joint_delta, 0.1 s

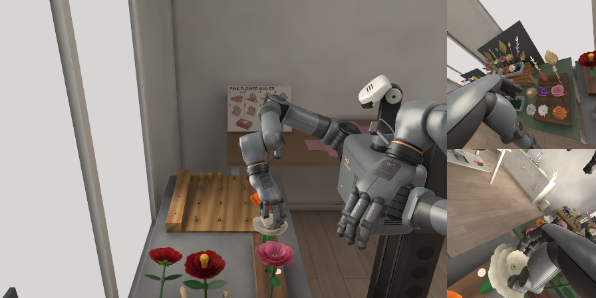R joints 106 39 -74 100 129 -58 -31, 425 157 259, 1 0 -100, -35 94 0, 49, tips 17 13 124, 26 78 125, 6 79 124, -13 40 64. L joints 106 136 -58 103 -84 107 -155, 299 478 472, 1 0 -100, -82 -58 -1, 96, tips 17 13 122, 29 -106 123, 6 -107 125, -18 -107 121. Torso joints 583. Base. Camera 594 1067 910, -3 -91 -42, -100 4 -1

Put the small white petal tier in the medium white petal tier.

R500500500500500500500497t500502500i500500500m500498501r500500500 B500500500
